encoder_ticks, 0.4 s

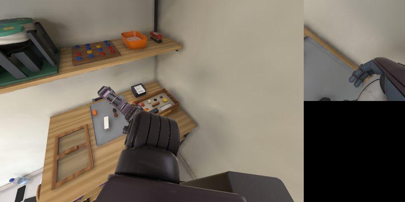R joints 18 35 20 67 3 -67 35, 454 -566 149, 0 0 -100, 47 -88 0, 32, tips 13 17 104, 20 62 105, 5 61 105, -8 34 55, -18 33 50. Torso joints 895. Base. Head -83 49. Camera 60 -81 753, 8 -65 -75, -99 -12 0
2258,2442,2278,2809,2082,1287,2449,32,13,17,104,20,62,105,5,61,105,-8,34,55,-18,33,50,895,0,0,2048,1104,2602

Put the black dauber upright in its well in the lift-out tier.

2255,2450,2262,2802,2091,1294,2462,32,12,17,105,20,61,105,5,61,105,-8,33,55,-17,32,50,852,0,0,2048,1104,2602
